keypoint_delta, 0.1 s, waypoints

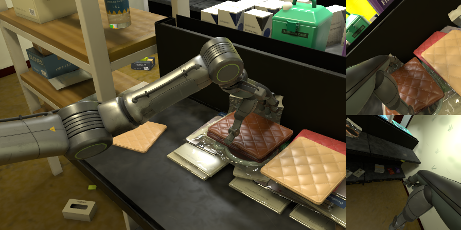R -77 290 -403, 0 100 0, 100 0 -4, 114, tips 18 -13 147, 25 124 148, 5 125 149, -15 125 145, -33 123 122. L 164 522 710, -5 100 0, -75 -4 -66, 114, tips 18 32 136, 25 -143 136, 5 -144 137, -15 -143 133, -33 -139 111. Camera 629, -4 55 84, 100 7 0

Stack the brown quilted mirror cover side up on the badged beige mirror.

R500500500 L500513500501499500499499502t500493504i500511508m500511508r500511508l500508507
